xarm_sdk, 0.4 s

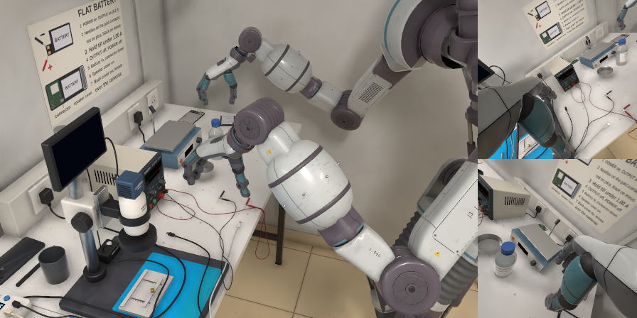R 510 -678 164, 2 3 -100, 98 -22 1, 76, tips 22 10 153, 30 106 154, 6 108 154. L 649 -63 226, -3 -6 -100, -75 66 -2, 119, tips 21 14 152, 30 -130 154, 6 -130 154. Base. Camera 842 832 872, -22 -82 -53, -97 26 0
right.set_servo_cartesian([509.8, -678.2, 163.6, 179.4, -1.6, 77.3])
right.set_gripper_position(546)
right.move_thumb(21.7, 9.9, 153.0)
right.move_index(29.6, 105.9, 154.5)
right.move_middle(6.0, 107.6, 154.4)
left.set_servo_cartesian([649.4, -63.1, 226.0, -178.9, -3.4, -131.6])
left.set_gripper_position(850)
left.move_thumb(21.4, 13.5, 151.9)
left.move_index(29.9, -129.6, 153.6)
left.move_middle(5.8, -130.1, 154.5)
base.move(0.0, 0.0, 0.0)

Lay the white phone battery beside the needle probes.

right.set_servo_cartesian([467.9, -762.3, 140.6, 179.6, -0.5, 75.7])
right.set_gripper_position(448)
right.move_thumb(21.6, 16.4, 153.0)
right.move_index(29.6, 99.1, 154.5)
right.move_middle(6.1, 99.4, 154.4)
left.set_servo_cartesian([649.4, -63.1, 225.6, -179.0, -3.4, -131.6])
left.move_thumb(21.3, 13.5, 151.9)
base.move(0.1, 0.1, 0.0)
